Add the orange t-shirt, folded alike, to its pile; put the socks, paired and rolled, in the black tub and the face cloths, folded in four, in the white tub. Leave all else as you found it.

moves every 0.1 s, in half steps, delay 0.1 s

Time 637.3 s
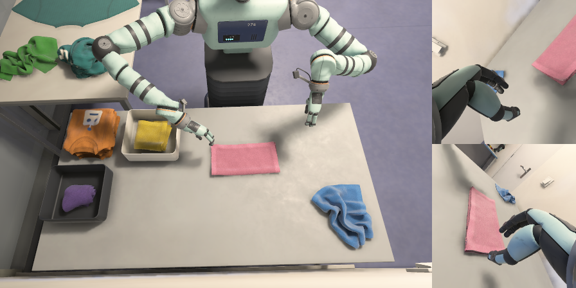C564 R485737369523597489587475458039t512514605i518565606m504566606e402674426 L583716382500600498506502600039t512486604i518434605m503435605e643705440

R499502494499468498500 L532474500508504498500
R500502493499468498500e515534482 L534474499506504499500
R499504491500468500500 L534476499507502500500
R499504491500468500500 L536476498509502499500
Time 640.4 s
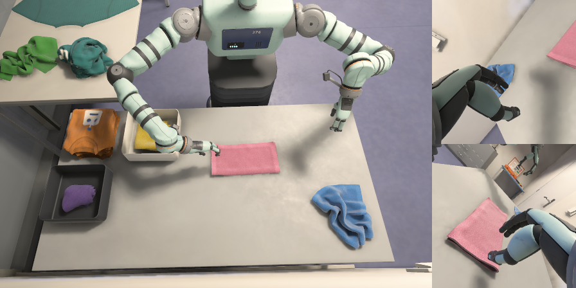C564 R489739357527596500596473498039t512514605i518565606m504566606e412686412 L600708373501600509511491599039t512486604i518434605m503435605e652697434

R508532498501496509500
R508536498499496510500
R506534499499496510500
R507534500499496510500
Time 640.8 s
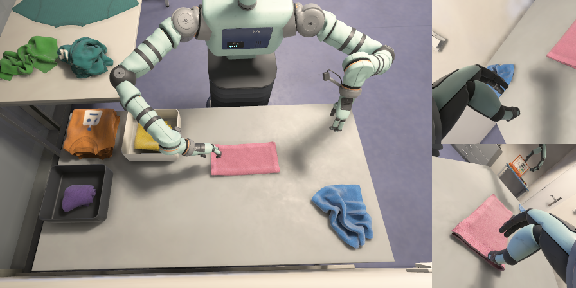C564 R490746356521598500598479500039t512514605i518565606m504566606e415689409 L600708373501600509511491599039t512486604i518434605m503435605e652697434

R507534500499496510500
R503526501500498507500
R501518502500500504500
R501514502499500503500
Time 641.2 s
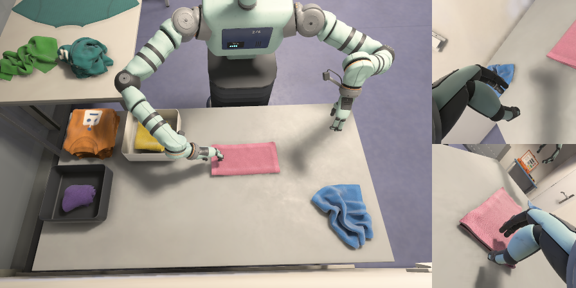C564 R491753356515599501599485502039t512514605i518565606m504566606e418691407 L600708373501600509511491599039t512486604i518434605m503435605e652697434

R501512502498500504500
R499512503499500505500
R499512503t500501500i500499500m500499500
R501506502m500498500
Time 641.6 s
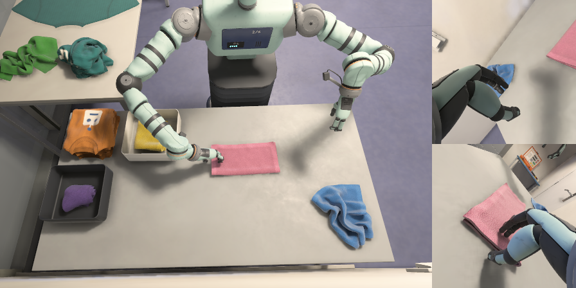C564 R491757356512599500599488503039t512514605i518565606m504566606e419692406 L600708373501600509511491599039t512486604i518434605m503435605e652697434

R501500502t500503500i500497500m500496500
R501500502499500498500t501504499i500497499m500498499
R502500503501500497500t501509499i500494499m500497499
Rt501513498i500491499m500496499
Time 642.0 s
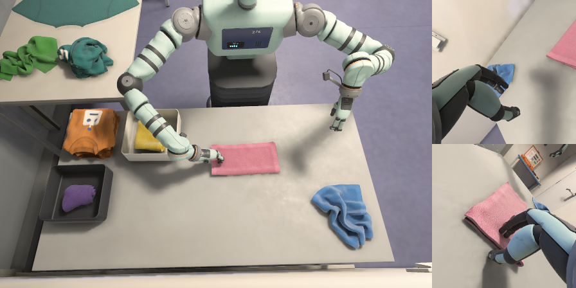C564 R491757356513599500599487503034t513516604i518562605m504563605e419693406 L600708373501600509511491599039t512486604i518434605m503435605e652697434

R503498501i500493499
R503498501499500498500t501511497i500491498m500495499
Rt501510497i500491498m500494499e504500495
R501498502499500498500
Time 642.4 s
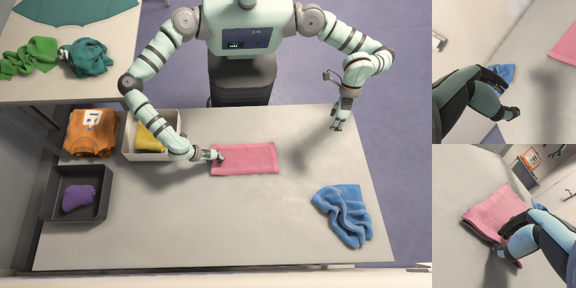C564 R492757356514599500599486503016t514529602i518555604m504558604e419693406 L600708373501600509511491599039t512486604i518434605m503435605e652697434

R501498502501500497500t500507499i500493499m500496500
R501498502t500505499i500495499m500497500
R501498502t500505499i500495499m500497500
R501498502499500498500t500506499i499494499m500496500
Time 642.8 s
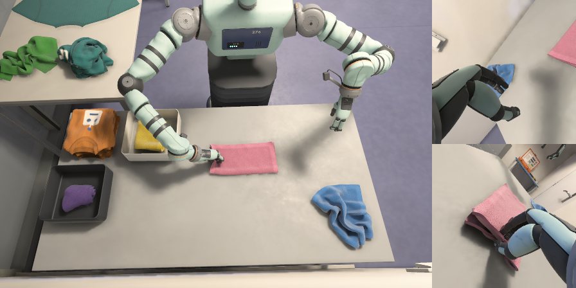C564 R492757356515599501599485503006t514534601i518550604m504554604e419693406 L600708373501600509511491599039t512486604i518434605m503435605e652697434

Rt500506498i499494498
Rt500507498i499494498m500496500
R501498502499500498500i500493497m500496499
Ri500493498
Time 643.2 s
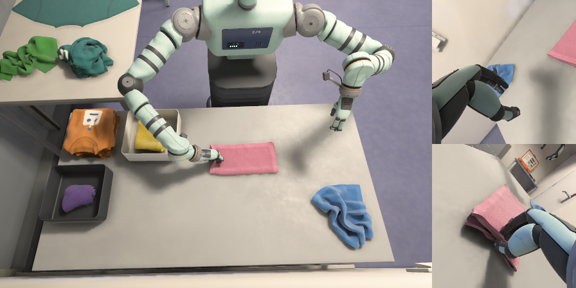C564 R493757356516599500599484503004t514534602i517550604m504552604e419694406 L600708373501600509511491599039t512486604i518434605m503435605e652697434

R501498502501500497500t500508497i500492498m500496499
hold
hold
R499500503m500496499
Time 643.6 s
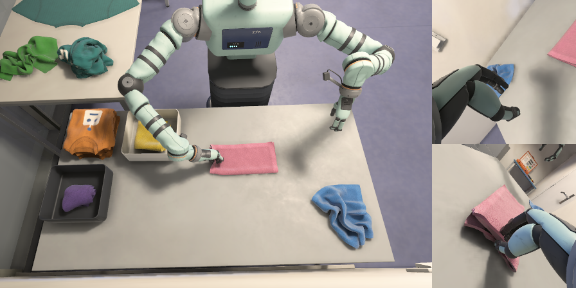C564 R493757356518598500598482503003t514534602i518549604m503550604e419694406 L600708373501600509511491599039t512486604i518434605m503435605e652697434

Rt501509497i500492497
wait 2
R501492502t500510497m500496499
R502484503
R502480503
R504478502t500510496i499491497m500495498
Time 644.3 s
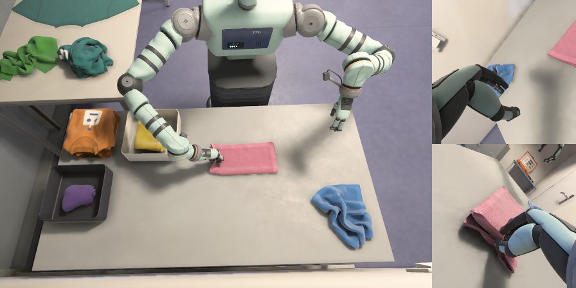C564 R493755356518598501598482503002t514534603i518549605m503550605e419693406 L600708373501600509511491599039t512486604i518434605m503435605e652697434

R505478501
R506476503
R508474502500500504500t501511496
R513472502500500507500
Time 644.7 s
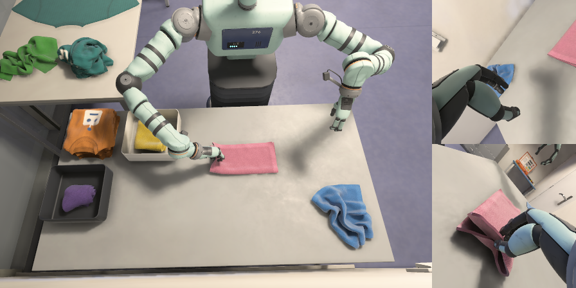C564 R495750356516599500599484502002t514534603i517548605m503550605e419690405 L600708373501600509511491599039t512486604i518434605m503435605e652697434

R518470503500500507500
R521468504500500507500i500490496
R523466503500500507500m501495498e518468483
R525468504501500509500
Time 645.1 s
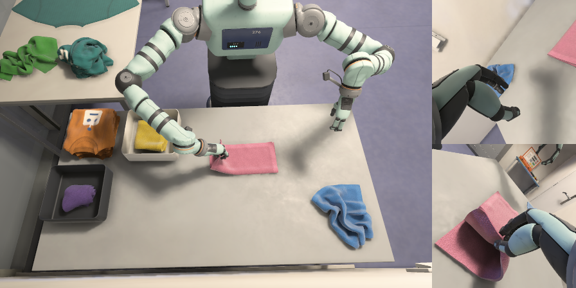C564 R499744357511599500599489503002t514534603i518548605m503550605e421684403 L600708373501600509511491599039t512486604i518434605m503435605e652697434

R527470503501500509500
R528474505500500507500
R530478504499500510500
R534478503498500513500
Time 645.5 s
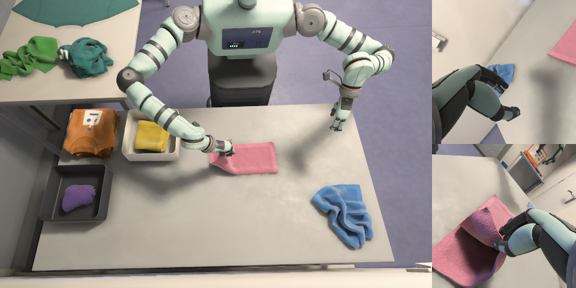C564 R505739357503600500600497502002t514534603i519548605m504549605e426678399 L600708373501600509511491599039t512486604i518434605m503435605e652697434

R537480504499500514500
R541480504499500514500
R544482505499500514500
R544484505499498514500
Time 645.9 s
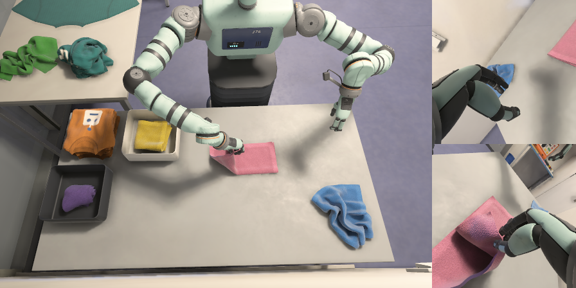C564 R513736357494600500600506502002t514534603i519548605m504549605e433674395 L600708373501600509511491599039t512486604i518434605m503435605e652697434

R542488506499498514500
R540492505499500514500
R540496505498500513500
R537498504500500512500e558484485
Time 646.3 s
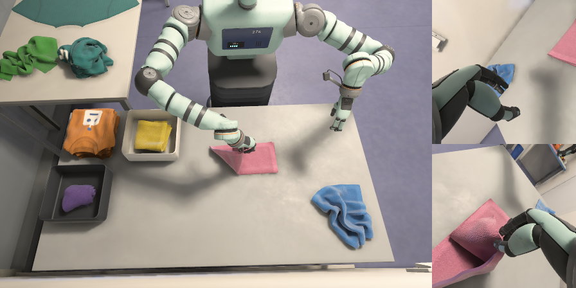C564 R523734358481598499598519503002t514533603i519548605m504549605e447669390 L600708373501600509511491599039t512486604i518434605m503435605e652697434

R537500504500500512500e553490488
R538502506499500510500e556496489
R535506505499498510500
R533506504499498510500
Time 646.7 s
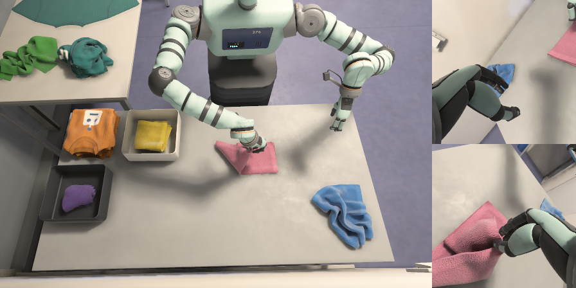C564 R531735358473596499596527504002t514533603i519548605m504549604e458666388 L600708373501600509511491599039t512486604i518434605m503435605e652697434

R533508504499500510500
R533508504498500513500
R530508504499500510500
R528510505498500508500
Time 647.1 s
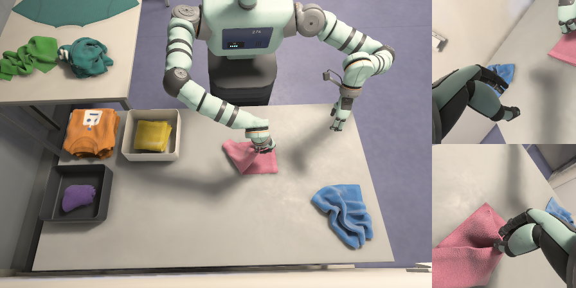C564 R538738359465594499593535504002t514533603i519548604m504549604e469667387 L600708373501600509511491599039t512486604i518434605m503435605e652697434

R526514506498500508500
R526516506501500509500
R525518504501500509500
R524520505498500508500
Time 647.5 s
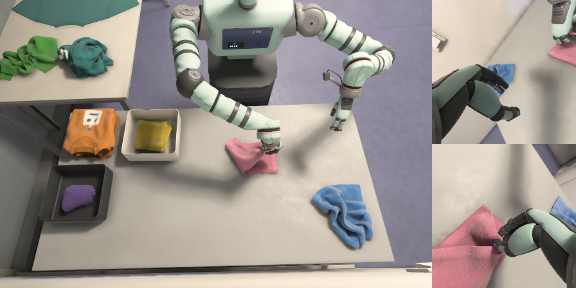C564 R545742359458591499591542504002t514533604i519547604m504549604e479670387 L600708373501600509511491599039t512486604i518434605m503435605e652697434

R523520503498500508500
R521520504500500507500
R512512505t500513495
R502502503498500501500
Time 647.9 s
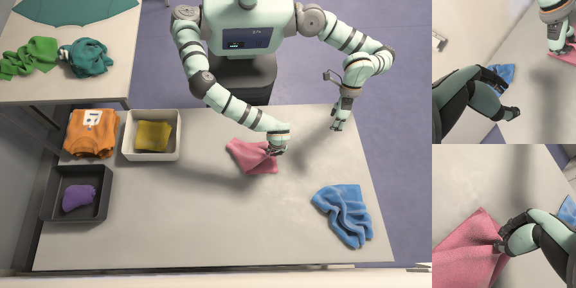C564 R549746360453589499588547504002t514533604i519547604m504549604e487673389 L600708373501600509511491599039t512486604i518434605m503435605e652697434

hold
hold
hold
hold
R503508501
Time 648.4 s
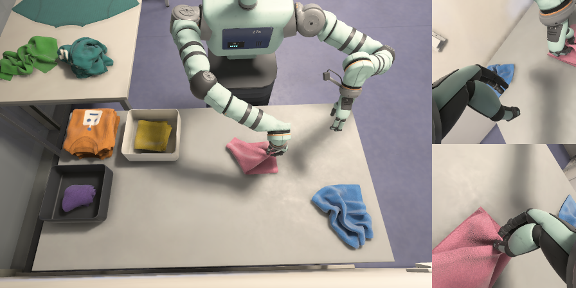C564 R549746360453588498588547503002t514533604i519547604m504549604e487673389 L600708373501600509511491599039t512486604i518434605m503435605e652697434

R506520499
R507522500
R507520500
R507514500
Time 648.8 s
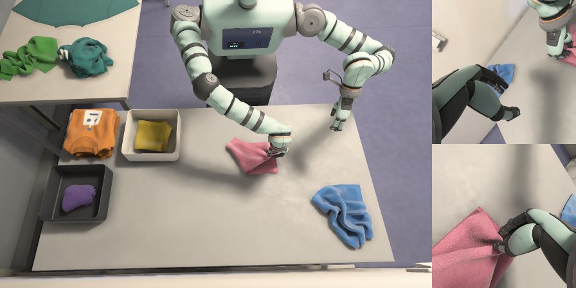C564 R551751359453588498588547503002t514533604i519547604m504549604e490678390 L600708373501600509511491599039t512486604i518434605m503435605e652697434

R505506501
R504500502t500509497i499494498m500497499
R504498502t499500499i499500500m500501500
R504496502t499494501i499505501m500504501
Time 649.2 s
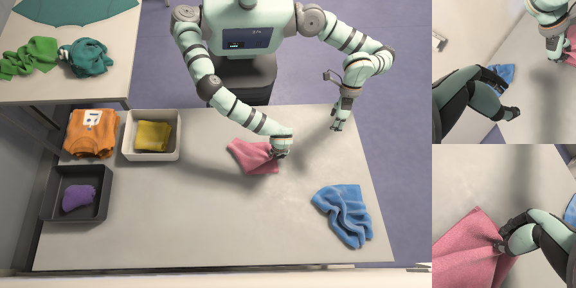C564 R552753359453588498588547503003t514533604i518547604m504549604e492679390 L600708373501600509511491599039t512486604i518434605m503435605e652697434

R502494503t498494501
R502492503t499489501i500509501m500507501
R504492502t499495500i500503500m500503500
R508492502501500497500t500495500i500505500m500504500
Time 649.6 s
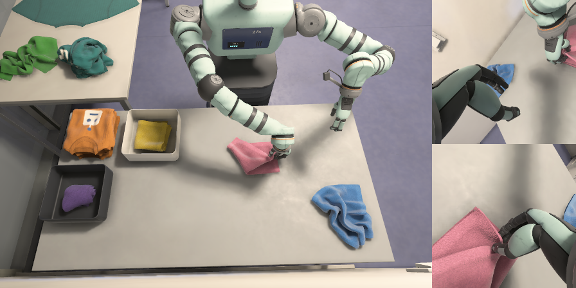C564 R553752359453588498588547503017t513525605i518554605m504554605e493679391 L600708373501600509511491599039t512486604i518434605m503435605e652697434

R513492502500500496500t500499500i500501500m500501500
R518492503500500493500t500497500i500503500m500503500
R521492504500500493500
R523492503500500493500i500502500m500503500
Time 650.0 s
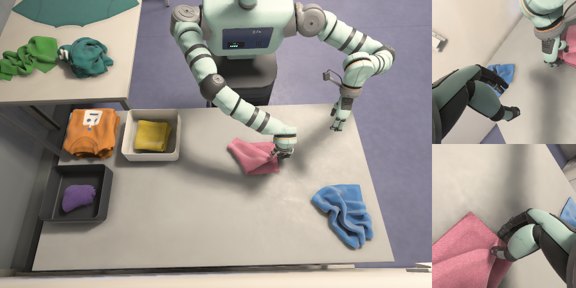C564 R557751359457590499590543504022t513522604i518557605m504557605e495680392 L600708373501600509511491599039t512486604i518434605m503435605e652697434

R521490504500500493500t500498500i500502500
R515488503499500494500i500502500m500502500
R508484502499500491500t500498500i500502500m500502500e502492499
R502478503499502487500t500498500i500502500
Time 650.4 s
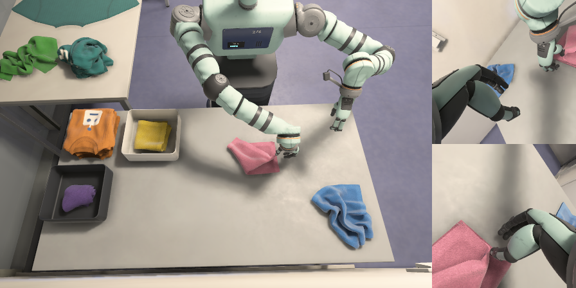C564 R562750359461592499592539504027t512520604i518559605m504559605e497679392 L600708373501600509511491599039t512486604i518434605m503435605e652697434

R496474505500504484500t500497500i500502500m500502500
R492466507501504481500i500502500m500502500
R490458510501504481500t500498500i500502500m500502500
R488452511501504481500t500498500i500502500m500502500
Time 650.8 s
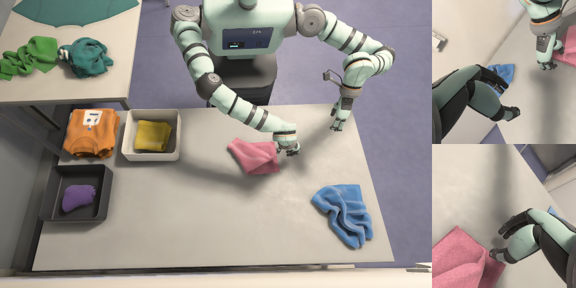C564 R562745360471596499596529502031t512518604i518561605m504561605e490676390 L600708373501600509511491599039t512486604i518434605m503435605e652697434

R485452511500504484500
R489468509501502490500
hold
hold
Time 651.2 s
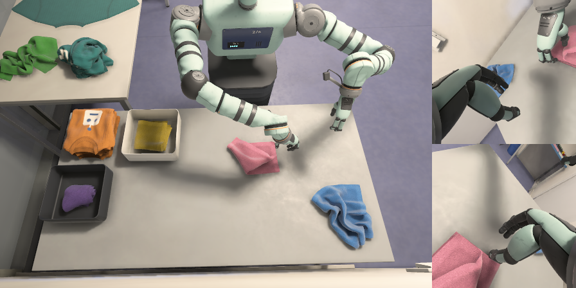C564 R560736361483598500598517499035t512516604i518563605m504563605e480671387 L600708373501600509511491599039t512486604i518434605m503435605e652697434

R498498501500500500500
R497496502499502498500
R485488511498508497500
R474478519499514494500
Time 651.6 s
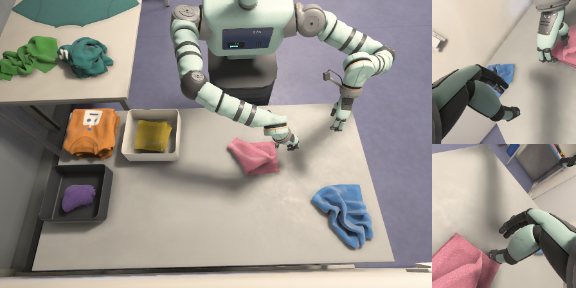C564 R560736362483599500599517498035t512516604i518563605m504563605e478670387 L600708373501600509511491599039t512486604i518434605m503435605e652697434

R467476523499518491500
R466478524499518491500t501499500i500501500m500501500e460460502
R466482524499518494500e462458506
R466484524499518494500
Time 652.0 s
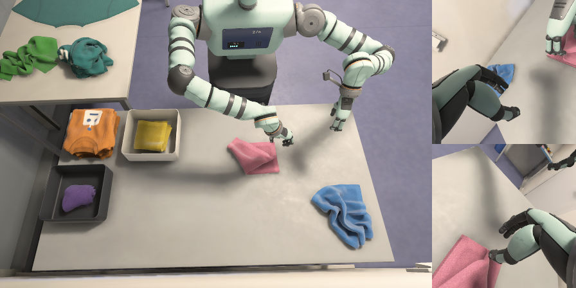C564 R554732366489599501598511486035t512516604i518563605m504563605e470663387 L600708373501600509511491599039t512486604i518434605m503435605e652697434

R463488524500518493500t500499500
R462492522500518493500
R460496523499520494500
R461498525497522495500
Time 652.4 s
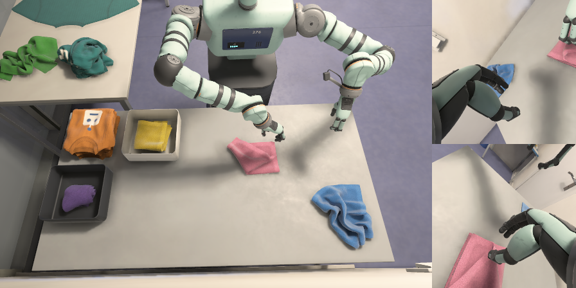C564 R546730371495600501595505471037t513515604i518564605m504564605e460652390 L600708373501600509511491599039t512486604i518434605m503435605e652697434

R459500526498524497500
R457502525499524498500
R456504523498524497500
R455506521498526497500
